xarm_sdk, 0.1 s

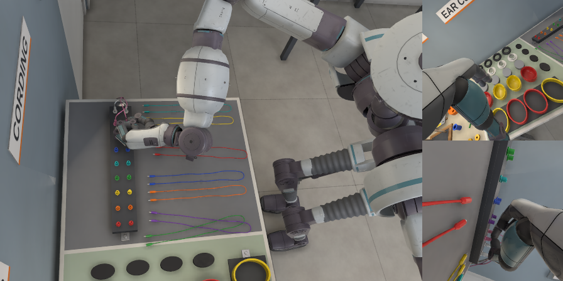R 808 -150 45, 40 -84 -37, 90 43 0, 0, tips 22 49 133, 27 69 136, 9 56 79. L 433 518 253, 0 0 -100, -100 0 0, 119, tips 21 14 152, 30 -130 154, 6 -130 154. Base. Camera 805 437 1068, -22 -44 -87, -98 11 19
right.set_servo_cartesian([808.5, -149.8, 44.6, 179.4, 68.1, 114.9])
right.set_gripper_position(0)
right.move_thumb(21.9, 49.5, 133.3)
right.move_index(27.1, 68.8, 136.4)
right.move_middle(8.9, 56.0, 78.8)
left.set_servo_cartesian([433.4, 517.9, 252.9, -179.9, 0.0, -90.0])
left.set_gripper_position(850)
left.move_thumb(21.4, 13.6, 151.9)
left.move_index(29.9, -129.6, 153.6)
left.move_middle(5.8, -130.1, 154.5)
base.move(0.0, 0.0, 0.0)

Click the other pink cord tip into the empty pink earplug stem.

right.set_servo_cartesian([807.6, -150.3, 39.5, 181.1, 67.9, 116.6])
right.move_thumb(26.9, 69.5, 120.3)
right.move_index(32.2, 47.9, 122.4)
right.move_middle(8.9, 55.2, 79.5)
left.set_servo_cartesian([435.1, 517.8, 252.4, -180.0, 0.0, -90.0])
base.move(-0.1, -0.1, 0.0)
